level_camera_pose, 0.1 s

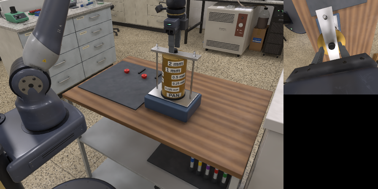R 117 326 833, 1 100 2, 50 -2 86, 48. Base. Camera 628, -2 55 84, 100 4 0
R529581458501600502550498586048 B500500500

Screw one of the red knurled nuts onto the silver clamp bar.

R526574460500600502527498596048
